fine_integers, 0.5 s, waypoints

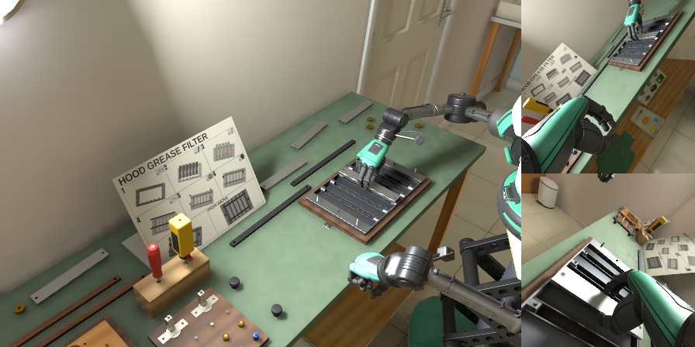R 498 -115 50, 4 3 -100, 48 88 5, 32, tips 15 24 124, 23 71 125, 6 71 125, -10 42 56, -22 42 51. L 471 405 155, 0 0 -100, -63 78 0, 8, tips 15 -35 124, 24 -58 125, 6 -59 125, -10 -40 66, -22 -39 59. Base. Camera 553 1086 991, 20 -76 -62, -97 -26 1
49774,-11548,5001,7718,30126,636,3193,1533,2428,12394,2349,7119,12519,615,7124,12521,-985,4224,5598,-2206,4233,5088,47138,40450,15481,-10486,29586,65,842,1497,-3498,12425,2373,-5805,12549,612,-5874,12548,-1002,-3996,6588,-2159,-3869,5931,0,0,0

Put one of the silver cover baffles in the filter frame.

49696,-11568,3884,7715,30118,634,1748,1607,3308,12204,2297,6623,12423,579,6750,12387,-994,4242,5587,-2138,4148,5154,47138,40455,15488,-10485,29583,63,831,1488,-3453,12434,2424,-5821,12557,610,-5869,12550,-1008,-3999,6585,-2133,-3860,5927,0,-1,-1
